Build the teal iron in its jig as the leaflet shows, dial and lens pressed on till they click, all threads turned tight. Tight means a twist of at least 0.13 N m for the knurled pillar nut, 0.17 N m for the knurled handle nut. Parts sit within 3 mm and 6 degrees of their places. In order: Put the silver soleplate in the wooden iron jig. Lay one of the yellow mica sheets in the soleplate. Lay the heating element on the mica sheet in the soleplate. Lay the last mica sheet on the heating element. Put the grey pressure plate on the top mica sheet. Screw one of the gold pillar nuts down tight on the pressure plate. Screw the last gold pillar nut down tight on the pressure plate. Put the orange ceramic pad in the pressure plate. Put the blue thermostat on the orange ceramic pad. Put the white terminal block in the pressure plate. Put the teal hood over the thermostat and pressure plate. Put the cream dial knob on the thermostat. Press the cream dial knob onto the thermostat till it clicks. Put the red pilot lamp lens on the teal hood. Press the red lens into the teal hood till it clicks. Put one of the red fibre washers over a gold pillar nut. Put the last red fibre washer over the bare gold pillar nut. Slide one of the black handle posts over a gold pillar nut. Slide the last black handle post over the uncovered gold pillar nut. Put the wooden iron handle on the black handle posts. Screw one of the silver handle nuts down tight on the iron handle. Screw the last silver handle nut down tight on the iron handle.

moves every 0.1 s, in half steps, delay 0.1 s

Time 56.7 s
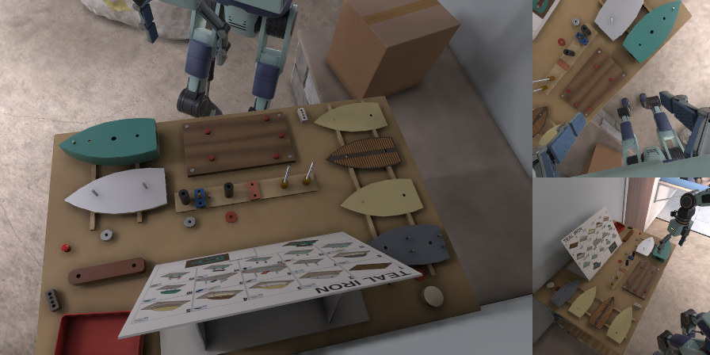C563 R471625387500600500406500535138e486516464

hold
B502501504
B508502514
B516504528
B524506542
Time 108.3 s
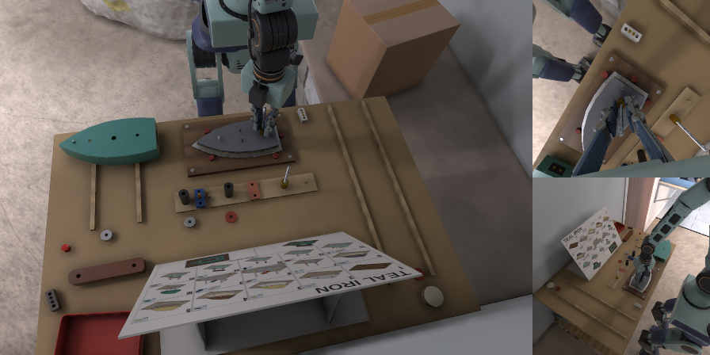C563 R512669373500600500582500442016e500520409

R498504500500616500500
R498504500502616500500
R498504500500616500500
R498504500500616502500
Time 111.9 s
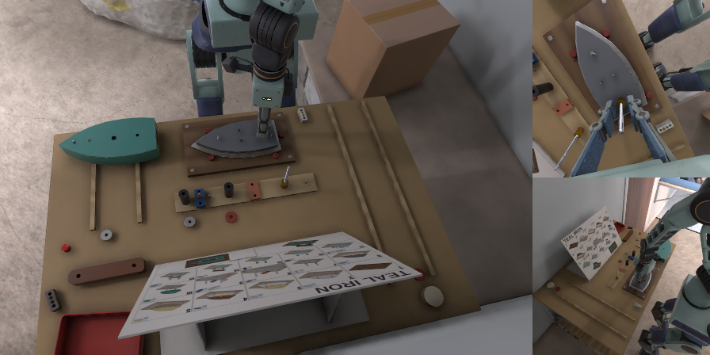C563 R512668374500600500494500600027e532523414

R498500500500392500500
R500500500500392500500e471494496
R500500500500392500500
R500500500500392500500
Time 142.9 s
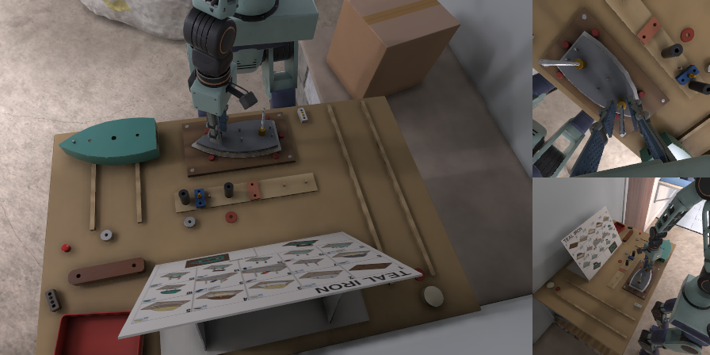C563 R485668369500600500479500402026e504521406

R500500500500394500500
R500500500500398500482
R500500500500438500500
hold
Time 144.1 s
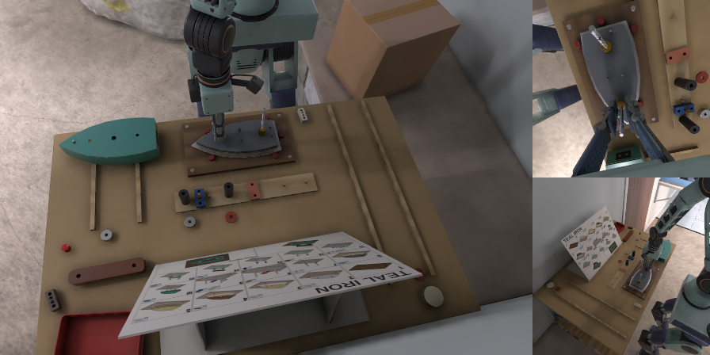C563 R485669369500600500510500401016e501521407

R500500500500614500500
R500500502500614500500e535504491
R500500502500614500500
R500500502500612500500
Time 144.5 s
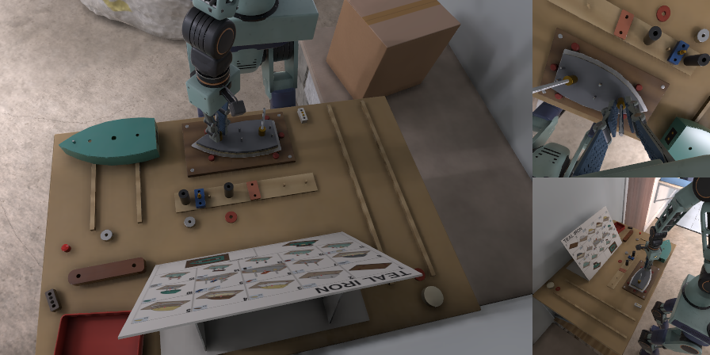C563 R485669369500600500430500428016e507522405

R500500502500612500500
R502500502500614500500
R502500502502616500500e547514489
R502500502502612500500
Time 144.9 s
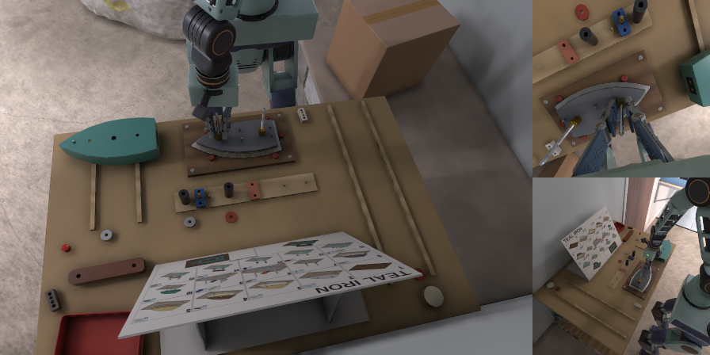C563 R485669369500600500400500507016e514523404

R502500502500614500500
R502500502500616500500
R502502502500616500500e551522488
R502502502500614500500
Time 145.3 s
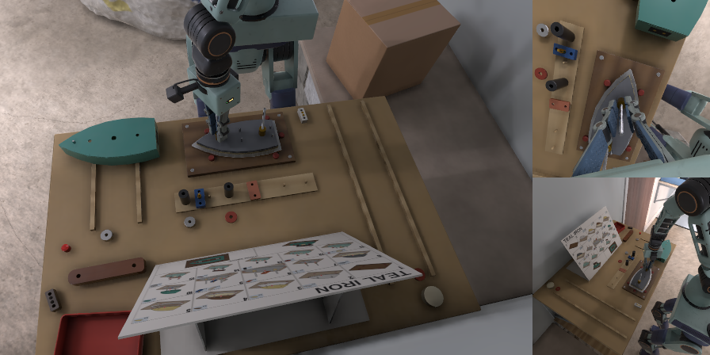C563 R485669369500600500441500581016e523526402

R502502500500614500500
R502502500500612500500
R502502500500614500500e551532488
R502502500500614500500
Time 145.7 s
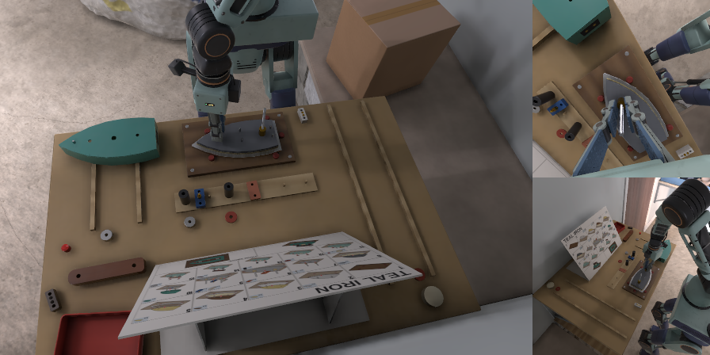C563 R485669369500600500524500597016e534532399

R502502500500614500500
R502500500500608500500e545536489
R502500500500566500500
R502500500500520500500
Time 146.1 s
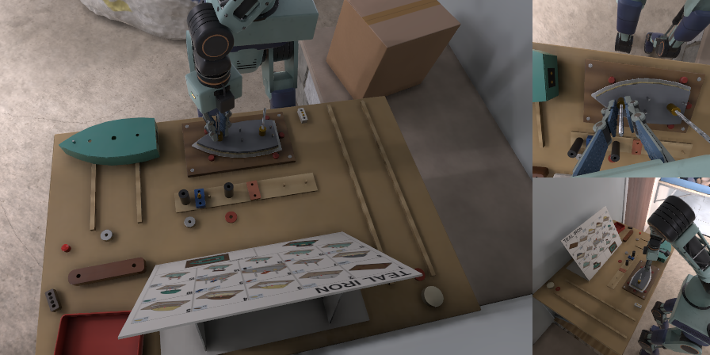C563 R486669369500600500586500550016e544539397

hold
R502500500500500500500
hold
hold
R502500500500498500510
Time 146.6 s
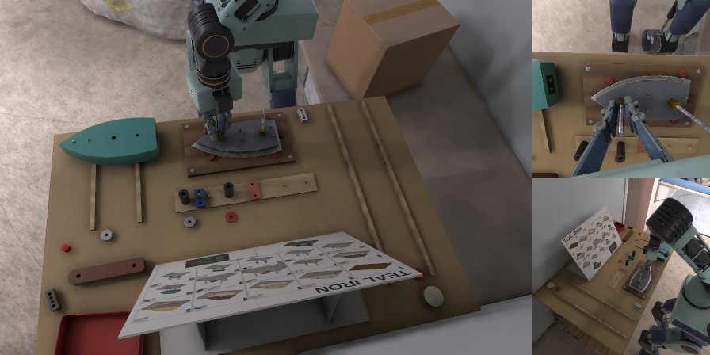C563 R486669369500600500589500546016e546540397

hold
hold
hold
R498500500500492500500
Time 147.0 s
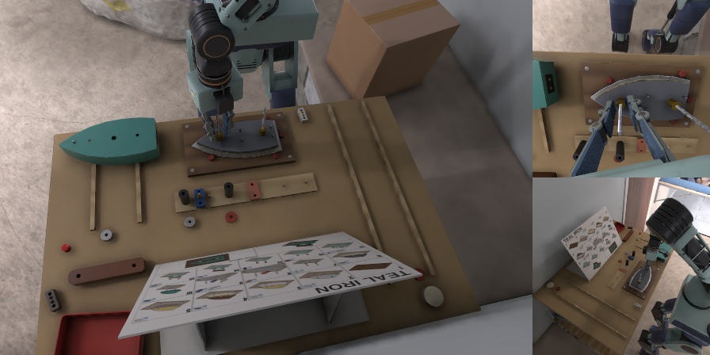C563 R486669369500600500588500547026e546540397

R498500500500452500500
R500500500500408500500
R500500500500390500500e459468510
R500498500500386500500
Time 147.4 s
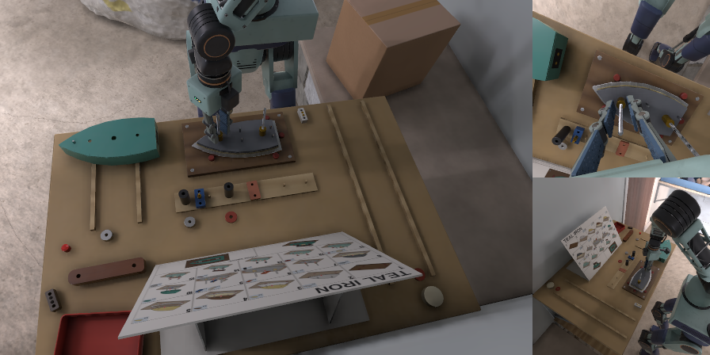C563 R486669368500600500557500582026e541537398

R500500500500386500500
R498500500500386500500
R498500500500386500500
R500500500500388500500e461482510
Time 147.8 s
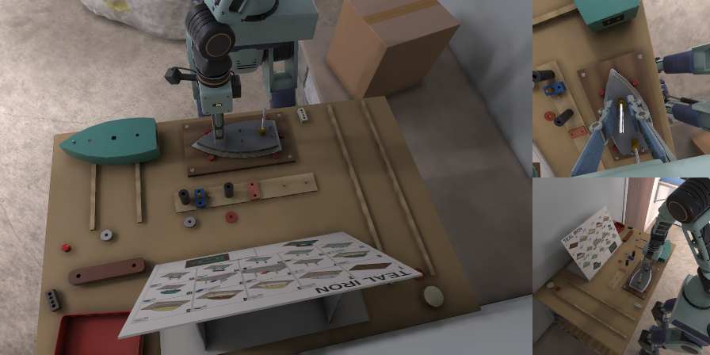C563 R486669368500600499474501597026e530530400

R500500500500384500500
R500500500500384502500
R500498500500388500500
R500500500502388500500
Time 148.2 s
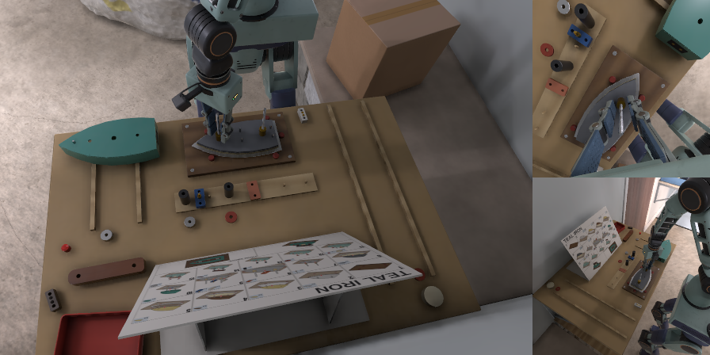C563 R486669369500600499409500542026e521525402

R500500500500388500500
R500500500500386500500
R500500500500386500500e473492506
R500500500500386500500
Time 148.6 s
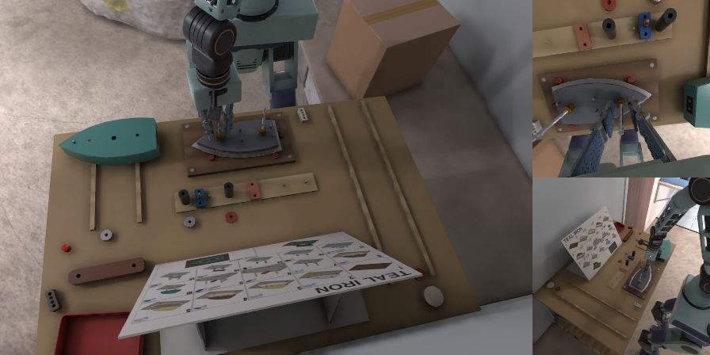C563 R485669369500600500409500458026e511523404

R500500500500386500500
R498500500500388500500
R500500500500386500500
R502500500500386500500
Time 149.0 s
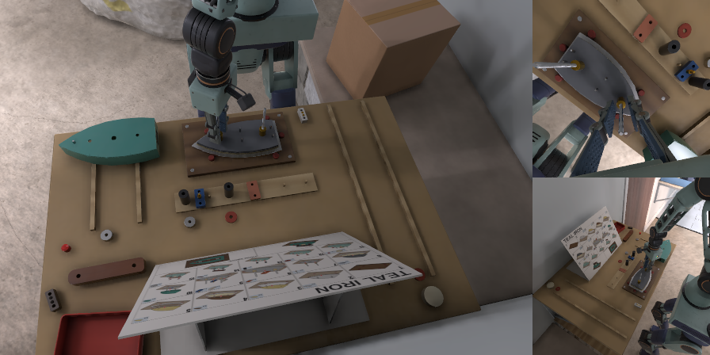C563 R485669369500600500475500403026e505521405

R500500500500388500500
R500500500500394500482e478498504
R500500500500436500500
hold
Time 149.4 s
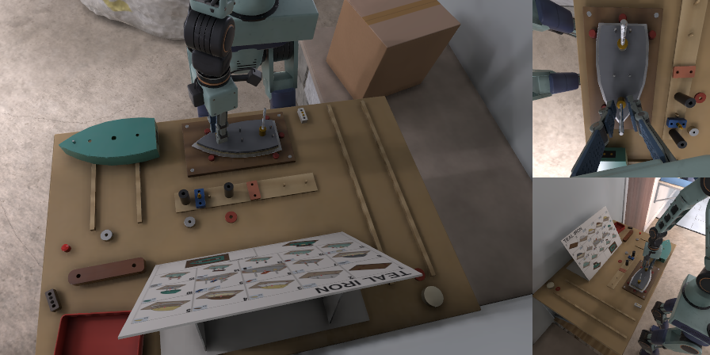C563 R485669369500600500551500414021e499521407

hold
hold
R500500500500500500500
R500500500500508500500
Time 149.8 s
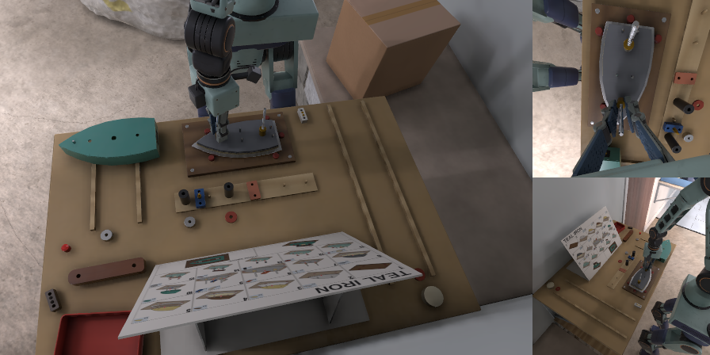C563 R485669369500600500554500416016e498521407

R500500500500548500500
R500500500500592500500
R500500500500610500500
R500500500500614500500
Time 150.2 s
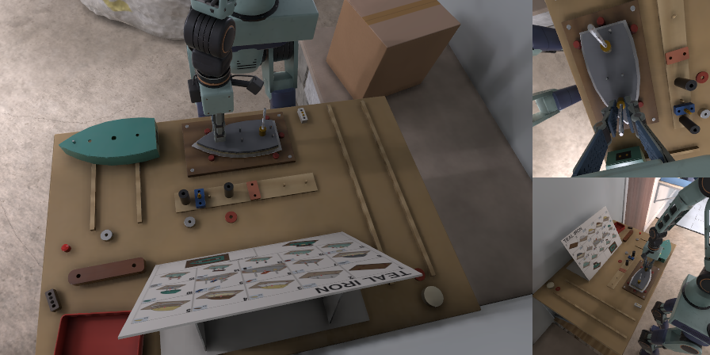C563 R485669369500600500510500400016e500521406

R500500500500612500500e535504493
R500500500500614500500
R500500500500614500500
R500500500500616500500
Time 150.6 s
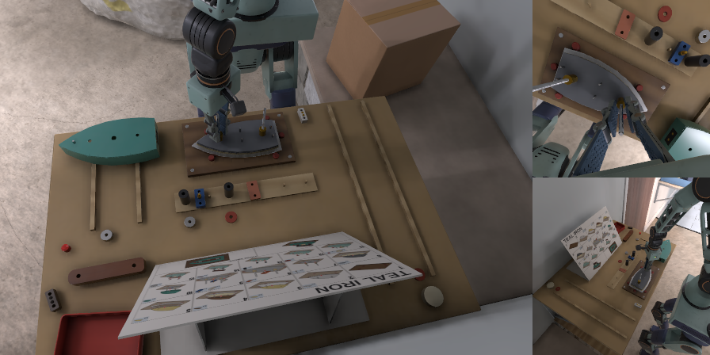C563 R486669369500600500430500428016e507522405

R500500500500612500500
R500500500500612500500e541512490
R500500500500614500500
R500500500500612500500
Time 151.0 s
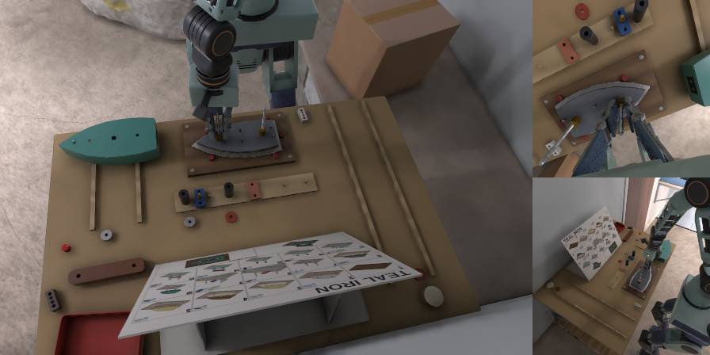C563 R486669369500600500400500508016e515524403

R500500500500612500500
R500500500500612500500
R500500500500612500500e551522488
R500500500500614500500
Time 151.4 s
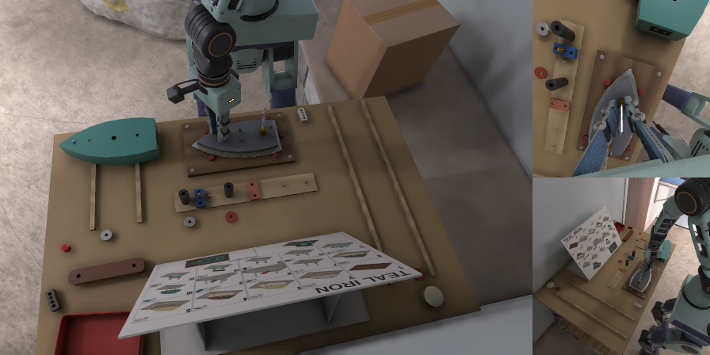C563 R486669369500600500441500581016e523526402

R500500500500614500500
R500500500500614500500
R500500500500614500500e553534487
R500500500500614502500
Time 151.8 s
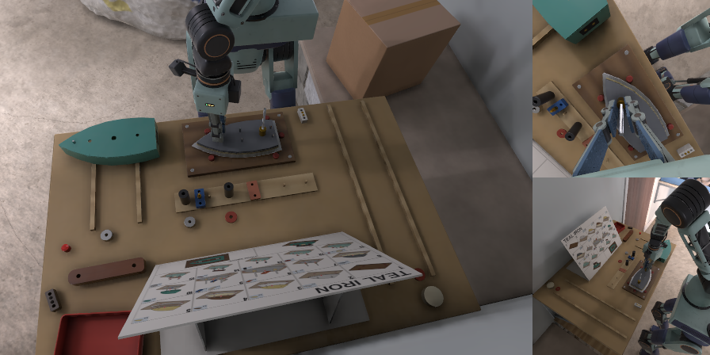C563 R486669368501600500524500597016e534532399

R500500500500614502500
R500500500500604500500
R500500500500566500500
hold
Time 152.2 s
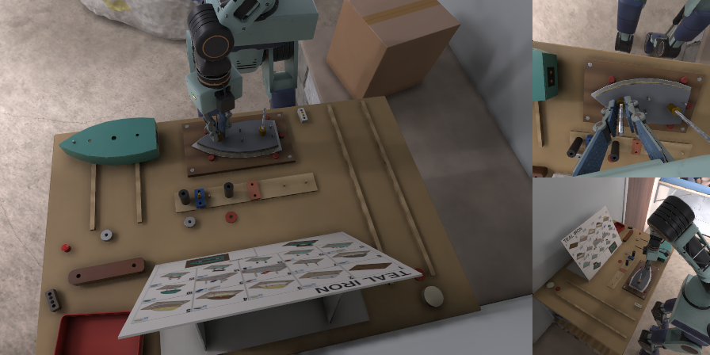C563 R486669368500600500586500551016e544539397

hold
R500500500500500500500
R500500500500500500511
hold
hold
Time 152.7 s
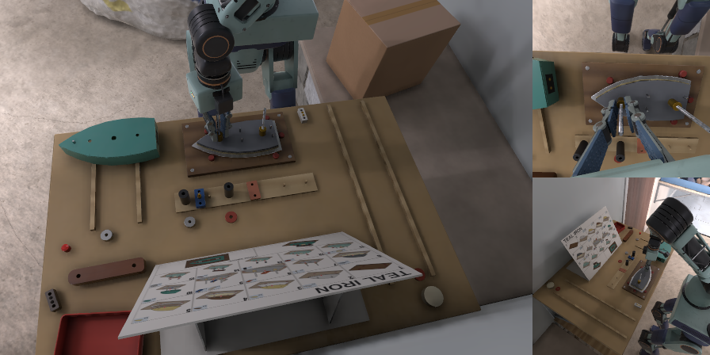C563 R486669368500600500588500547016e545540396

hold
R500500500500492500500
R500500500500454500500e489490504
R500500500500410500500
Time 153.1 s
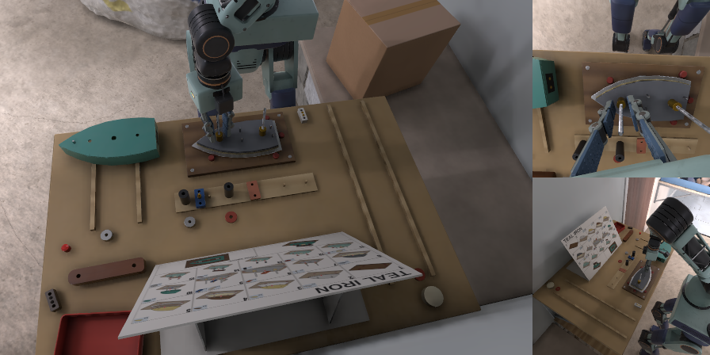C563 R486669368500600500587500549027e545540397

R500500502500390500500
R500498500500388500500
R500500500500390500500e459472508
R500500500500390500500
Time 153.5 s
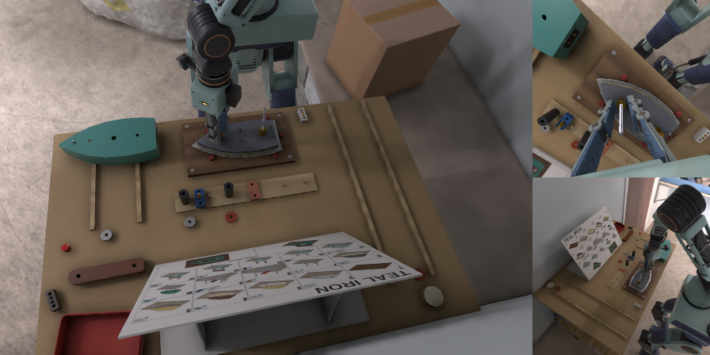C563 R486669368500600500529500596027e536533399

R500500502502388500500
R498500500500390500500
R500500500500390500500
R500500500500388500500
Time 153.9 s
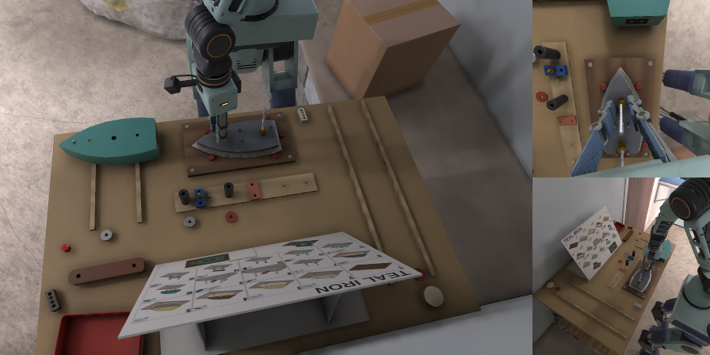C563 R486669369500600500448500586027e526528401

R500500500500388500500e465486509
R500500500500388500500
R500500500500388500500
R498498500500390500500
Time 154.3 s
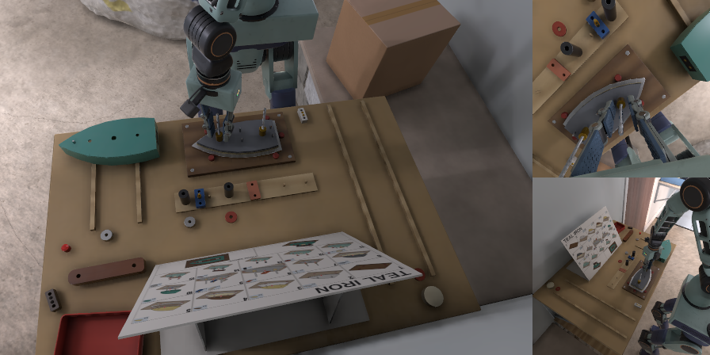C563 R486669369500600500401500516027e517524403

R500500500500390500500
R500500500500388500500
R500500500500390500500
R500500500500390500500e476496505
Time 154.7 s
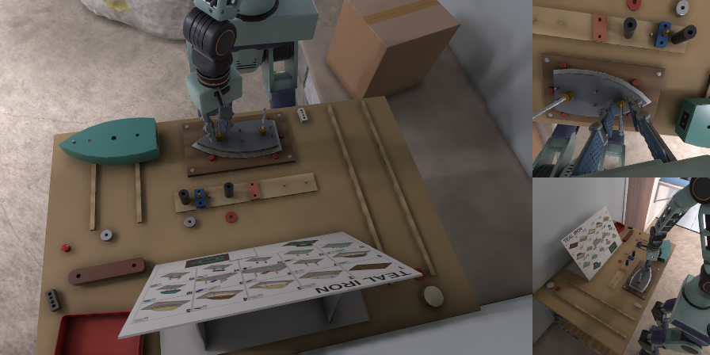C563 R486669369500600500423500437027e509522405

R500500500500388500500
R500500500500388500500
R500500500500388500500
R500500500500390500500
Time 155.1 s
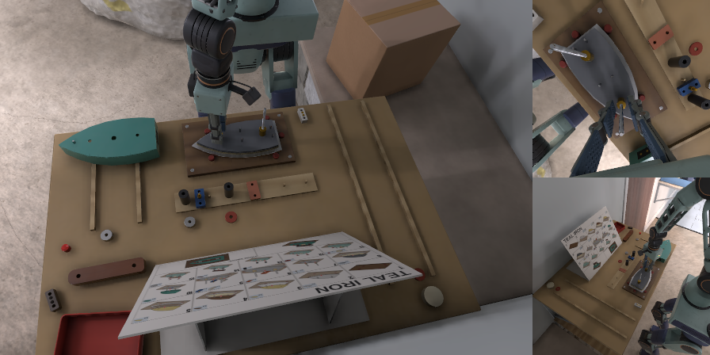C563 R485669369500600500497500400027e502521406

R500500500500390500500
R500500500500400500481
R500500500500438500500
R500500500500478500500
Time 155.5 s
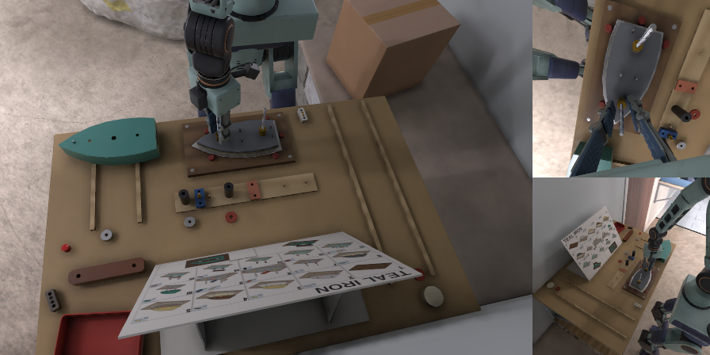C563 R485669369500600500571500430027e496521407

hold
hold
hold
R500500500500510500500
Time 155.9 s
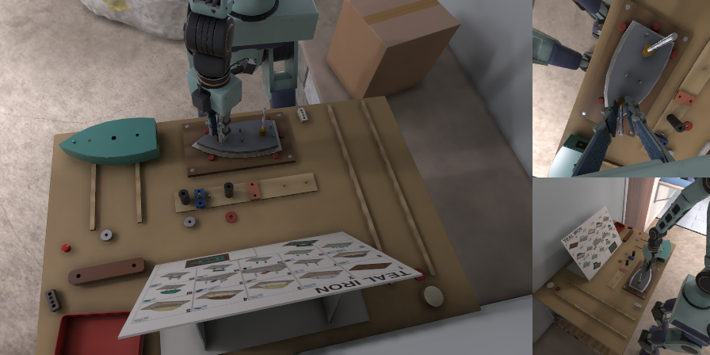C563 R485669369500600500578501438017e495521407

R500500500500550500500e518500496
R500500500500592500500
R500500500500610500500
R500500500500612500500
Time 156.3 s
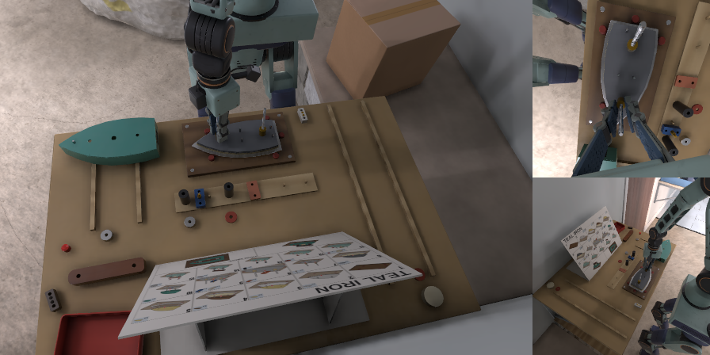C563 R485669369500600500550500413016e499521406

R500500500500614500500e533502493
R500500500500614500500
R500500500500614500500
R500500500500614500500
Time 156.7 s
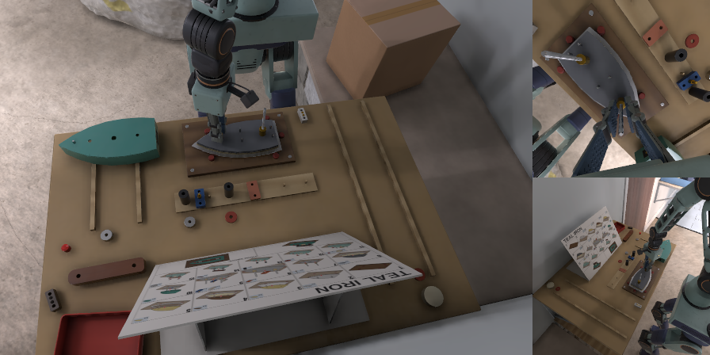C563 R485669369500600500466500406016e505522405

R500500500500612500500
R500500500500614500500e541508492
R500500500500616500500
R500500500500614500500
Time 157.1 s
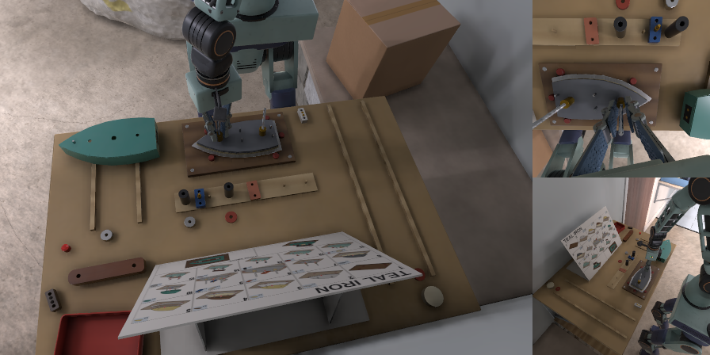C563 R486669369500600500406500465016e512523404

R500500500500612500500
R500500500500614500500
R500500500500616500500e549518488
R500500500500614500500
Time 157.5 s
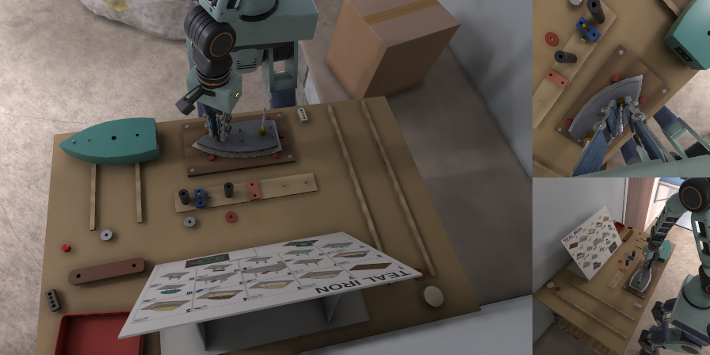C563 R486669369500600500413500550016e520525402

R500500500500612500500
R500500500500612500500
R500500500500616500500e553530487
R500500500500612500500
